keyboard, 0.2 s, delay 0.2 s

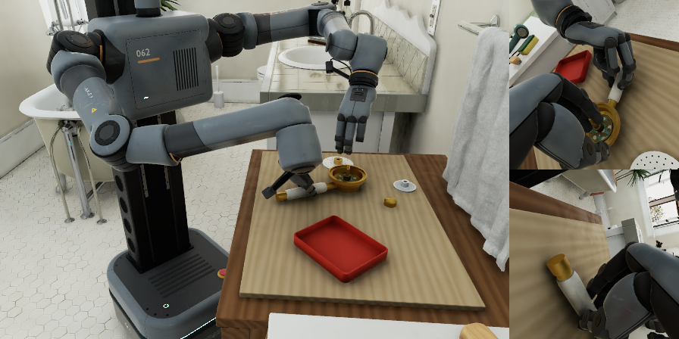R 112 457 776, 47 83 29, -38 -11 92, 14, tips 16 24 123, 24 56 125, 6 54 125, -14 43 56. L 209 393 854, 0 100 1, 35 -1 94, 22, tips 16 -27 123, 25 -66 124, 6 -66 124, -13 -40 66. Camera 490, 0 47 88, 100 1 0

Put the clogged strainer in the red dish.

R> x14 L> f4 s9 x8 thumb 1 -1 -1 middle 0 1 0
